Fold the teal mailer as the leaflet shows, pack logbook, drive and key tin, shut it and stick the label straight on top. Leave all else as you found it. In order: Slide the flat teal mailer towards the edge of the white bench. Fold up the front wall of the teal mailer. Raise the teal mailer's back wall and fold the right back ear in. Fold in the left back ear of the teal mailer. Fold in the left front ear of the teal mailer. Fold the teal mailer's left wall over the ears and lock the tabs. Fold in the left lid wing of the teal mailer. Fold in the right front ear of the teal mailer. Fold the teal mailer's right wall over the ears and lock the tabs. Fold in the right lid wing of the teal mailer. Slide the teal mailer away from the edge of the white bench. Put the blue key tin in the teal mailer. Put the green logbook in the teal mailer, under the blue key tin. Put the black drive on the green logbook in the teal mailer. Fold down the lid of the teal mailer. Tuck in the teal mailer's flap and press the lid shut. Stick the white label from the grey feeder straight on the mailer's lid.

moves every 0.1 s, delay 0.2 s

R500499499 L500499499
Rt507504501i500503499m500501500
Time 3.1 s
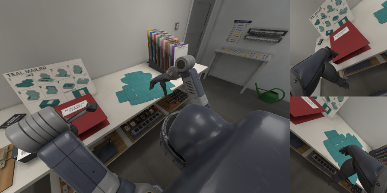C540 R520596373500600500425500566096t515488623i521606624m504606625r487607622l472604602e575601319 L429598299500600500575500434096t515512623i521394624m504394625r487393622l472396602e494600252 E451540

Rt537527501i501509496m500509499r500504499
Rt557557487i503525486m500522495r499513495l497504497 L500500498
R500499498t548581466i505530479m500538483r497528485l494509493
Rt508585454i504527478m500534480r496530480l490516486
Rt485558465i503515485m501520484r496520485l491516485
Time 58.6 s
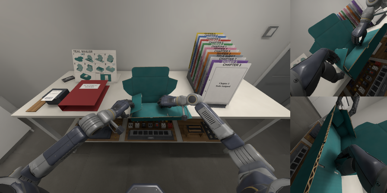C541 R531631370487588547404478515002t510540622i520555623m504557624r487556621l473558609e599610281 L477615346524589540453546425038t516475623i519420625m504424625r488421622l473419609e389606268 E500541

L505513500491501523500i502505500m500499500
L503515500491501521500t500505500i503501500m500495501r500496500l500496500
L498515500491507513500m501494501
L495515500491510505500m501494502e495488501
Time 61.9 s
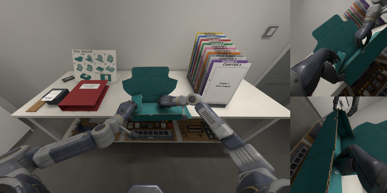C541 R531631370487588547404477515001t510540622i520556623m504557624r487556621l473558609e599609281 L482614344518581556470559425049t515486624i521421625m504423625r488422622l472420609e389600275 E500541

Lt500500499
Lt500495499i500502500r500505500l500505500
Lt500491499i500504500m501501500
L499501501
Lm500502500l500502500
Li500503500m500502500r500502500l500502500
Lt500498500i500502500
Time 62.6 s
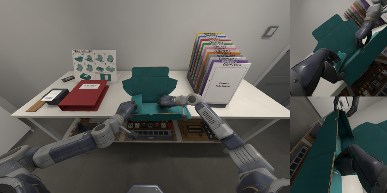C541 R531631370487588547404477515001t510540622i520556623m504557624r487556621l473558609e599609281 L482614344518581556470559425041t515480624i521424625m504424625r488427622l472425609e389600275 E500541

Lt500499501r500502500l500502500
L500502502496504501500
L502504504491510503500t500499500e488464512
L503504504488512504500r500501500l500501500e488451517
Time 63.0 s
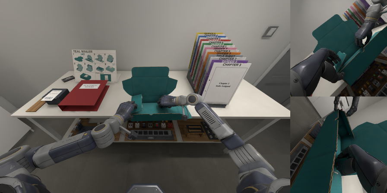C541 R531631370487588547404477515001t510540622i520556623m504557624r487556621l473558609e599609281 L482614344519582554468557424040t515480625i521424625m504426625r488429622l472427609e388598276 E500541

L504504504488512504500e492447518
L504505504488510509500e501444524
L503507503489506516500t499500500e512444531
Re496505499 L503508502491502520500e523451534
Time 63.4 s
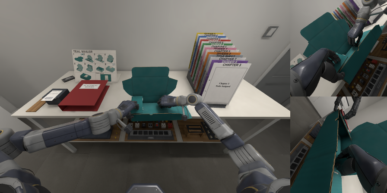C541 R531631370487588547404478515001t510540622i520556623m504557624r487556621l473558609e599610281 L484616345518592535450540423040t516480624i521425625m504425625r488430622l472428609e385575285 E500541

L502509502492500521500t499500500e531459533
L499509501492503515500t499501500i500499500m500499501r500498500l500499500
L495508500493508506500t500504500i500496500m500496501r500493501l500493500
L493507500494508500500t500507500i500494500m500494501r500489501l501491500
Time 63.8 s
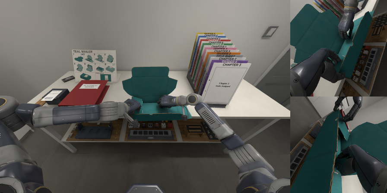C541 R530631370487587547404477515001t510540622i520556623m504557624r487556621l473558609e598610281 L483618345493597525440516422040t515481624i521425625m504426625r488430621l472428609e394557297 E500541

Li500494500m500494500r500489501l501491500
L497506502i500497500m500495500r500491500l500494500
Lm500495501r500496500
L498504501499499500500r500499500
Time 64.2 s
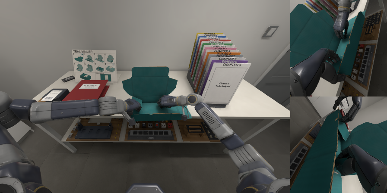C541 R531631370487588547404477515001t510540622i520556623m504557624r487556621l473558609e598610281 L483619345495598521434513426053t515487624i521419625m504420624r488418622l473417610e393555295 E500541

Lt500501500i500499500m500497501l500499500
L495505501496506499500t500504500i500496500m499494501r500497500l500497500
L492505503493514497500t500502500i500498500m499496501r500499500l500498500
L491504505493517496500t500502500i500499500r500499500
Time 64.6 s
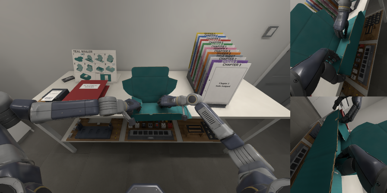C541 R531631370487588547404477515001t510540622i520556623m504557624r487556621l473558609e598610281 L482619345496598520431511428057t515489624i521417625m504415625r488416622l472415610e392554294 E500541

L493503507495516496500
L495504508495515497500
L496504508495516497500t500498500i500502500r500502500e496525500
L497504507496516497500t500497500i500503500m500505500r500503500l500502500
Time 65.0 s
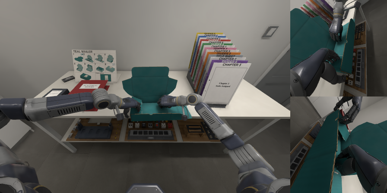C541 R531631370487588547404477515001t510540622i520556623m504557624r487556621l473558609e598610281 L480619347505599512416511447061t515490624i521416625m504413625r488415622l472414610e389554290 E500541

L498504507497516498500t500499500i500501500m501500500r499500500l500504500
L498505506497517499500t500493500i500503500m500501500r500501500
L499505506497517499500r500501500
L500505506498516500500i500502500
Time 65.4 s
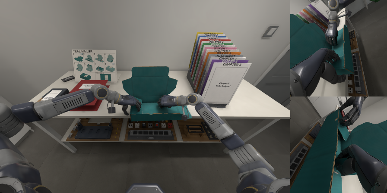C541 R531631370487588546404477515001t510540622i520556623m504557624r487556621l473558609e599609281 L480619349511599506406512469056t515487624i521419625m504414625r487417622l472418610e390566292 E500541

L500506505498515503500t500495500i500504500m500504500l500502500e514506514
L501508503498510508500t500495500i500504500m500504500r500501500l500504500e515493515
L501508502498504513500i500505500m500504500l500504500e516482516
L500508501498501514500t500496499i500505500m500504500l500504500
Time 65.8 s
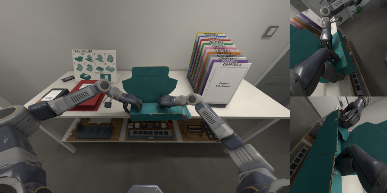C541 R531631370487588546404478515001t510540622i520556623m504557624r487556621l473558609e598610280 L481621351507600501401507489045t516480624i521422625m504417625r488418622l472420610e396569298 E500541

L499509501498500511500t500496499i500505500m500504500r500501500l500504500
L498509501499499508500t500496499m500504499l500504500
L497509500499499508500t500496500i500503500
L496510500499500506500t500496500m500502500r500501500l500502500
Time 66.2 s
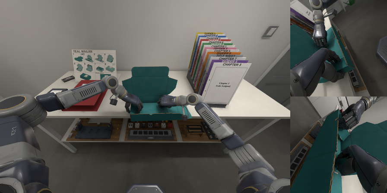C541 R531631370487588546404477515001t510540622i520556623m504557624r487556621l473558609e598610281 L481622351491600499401491489037t516477624i521427625m504422625r488419622l472425610e401563302 E500541

L494511500t500496500i500502500m500502501l501502500
L493512500500500502500t500496499i500503499m500502500l501502500
L492511500i500504500m500503500r500501500l500503500
L493509500t500498500i500504500
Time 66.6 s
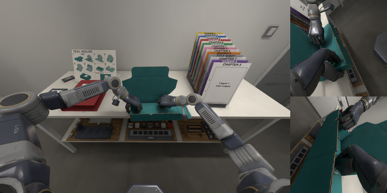C541 R531631370487588546404477515001t510540622i520556623m504557624r487556621l473558609e598610281 L479625351486599499402486490031t516472624i521429625m504425625r488420622l473428610e402562303 E500541

L495506500500499499500
L495504501t500499500r500501500
L495504501500500499500
hold
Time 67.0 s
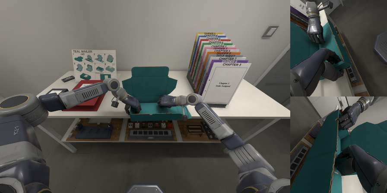C541 R530631370487588546404477515001t510540622i520556623m504557624r487556621l473558609e598610281 L478626351487599499401487489028t516470623i521429625m504426625r488421622l472430610e401564302 E500541

Lr500501500
R499501501500500500500 L499501501500500500500
Lr500501500
Rt504511496i500494498m500498500l500499500 Lt500498500i500504500m500502500r500501500l500502500
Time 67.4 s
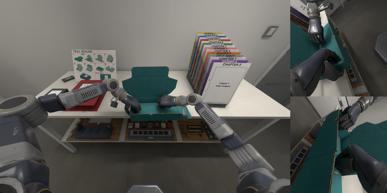C541 R531630370487588546404477515001t512541622i521557624m504557624r487556621l473558609e598609280 L478626351488599499401488489027t516470623i521430625m504426625r488422622l472430610e400564302 E500541

Rt502509497 Lt500495499i500504499m500503499r500501500
Ri499493498 Lt500493498i500504499r500501500
R500503498t502512496i499491497m501498499r500499500l500499500 Lt500492498i500505499m500502500r500502500l500501500
R500510497499500499500t504521490i499485494m501495498r501498499 L499502497500500499500t501491498m500502500
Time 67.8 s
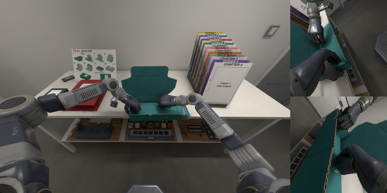C541 R531630370487588546404477515000t513542622i521558624m504556624r487556621l473557609e599609280 L478626351488599499401488489025t516470623i521432625m504429624r488423622l472432610e400564301 E500541

R500519495498499499500t505525487i500483493m501494497r501497499l500498499 L499503496t501491498i499506499r500502500
R500521495t506526486m500493497 L499502496499500499500t501490498i499507499m500502500r500502500l501501499
R500521496497499498500l500499500 L499501498499500499500t502489497i500508498m500503499r500502500
R500521496t506525487 L499500500t502488497i500510498m500504499r500502499l500501500
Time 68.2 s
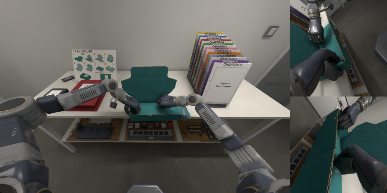C541 R531631370486587547404476515000t513544621i521558624m504556624r488554620l473555608e598611279 L478626350490599499401490489023t515468623i520432625m504429625r488425622l472433609e400565301 E500541

L499499500500500499500t502487496i500511497m500505499r500503499l500501500
Rl500499500 L498499500t502486496
L499498500500500499500t503485495i500512497m501506499l500501500
L499497500500500499500
